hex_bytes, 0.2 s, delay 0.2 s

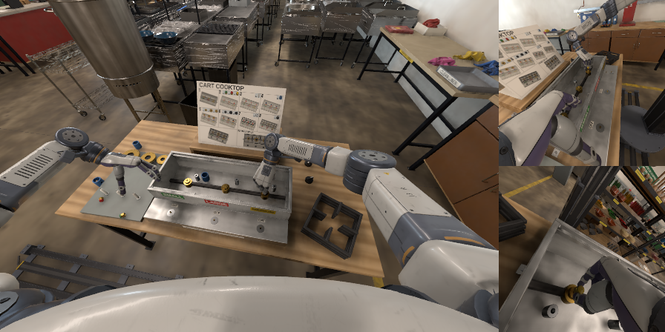R 74 652 375, 0 100 0, -42 0 -91, 3, tips 16 34 124, 16 60 125, 6 45 63, -10 43 56, -22 42 51. L -391 513 316, 23 87 -44, -88 0 -47, 96, tips 15 12 123, 21 -106 124, 4 -106 125, -13 -107 122, -28 -104 102. Base. Head 0 52. Camera 1525, 0 79 62, 100 0 0

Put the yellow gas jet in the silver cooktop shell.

7FA802833800800800FFF800800800800800800800800800800800800800800800800800800800800800000800800800800800800800800800800800800800800800800800800800800
